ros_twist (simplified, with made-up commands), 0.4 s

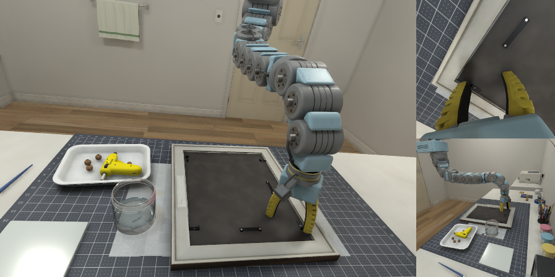R 816 -36 26, 4 6 -100, -57 -82 -7, 64. Base. Camera 1178 -311 436, -87 13 -48, 8 99 12

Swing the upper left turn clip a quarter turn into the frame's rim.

twist: {linear: {x: 0.000, y: -0.012, z: -0.008}, angular: {x: 0.01, y: -0.01, z: -0.25}}
gripper: {position: 0.055}
cmd_vel: {linear: {x: 0.000, y: 0.000}, angular: {z: 0.000}}
